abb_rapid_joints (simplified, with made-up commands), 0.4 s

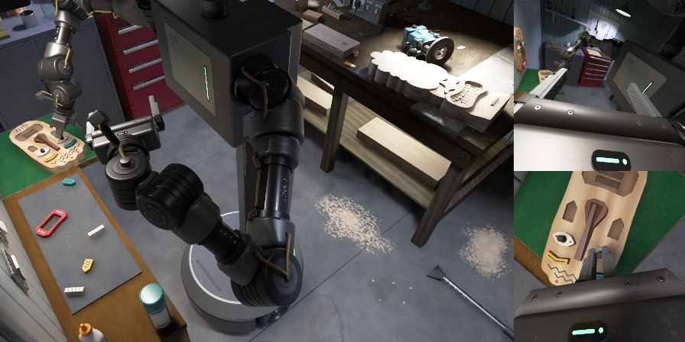R joints 73 70 -113 109 -43 -42 -24, 434 -518 67, 35 -27 -90, -61 -79 0, 12. L joints 55 47 -21 126 -50 47 -83, 359 132 549, -35 -94 -7, -93 34 12, 110. Torso joints 817. Base. Camera 534 790 1056, -42 -53 -74, -79 61 0
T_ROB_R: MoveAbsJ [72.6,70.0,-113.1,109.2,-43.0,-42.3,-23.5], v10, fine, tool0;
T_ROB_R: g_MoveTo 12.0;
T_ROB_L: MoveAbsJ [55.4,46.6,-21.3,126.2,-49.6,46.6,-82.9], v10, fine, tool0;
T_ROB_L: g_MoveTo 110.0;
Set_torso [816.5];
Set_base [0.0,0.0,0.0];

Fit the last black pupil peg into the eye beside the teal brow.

T_ROB_R: MoveAbsJ [71.0,69.1,-113.4,107.3,-40.5,-41.9,-24.9], v30, fine, tool0;
T_ROB_R: g_MoveTo 0.0;
T_ROB_L: MoveAbsJ [55.7,46.5,-21.5,126.0,-49.7,46.5,-83.0], v10, fine, tool0;
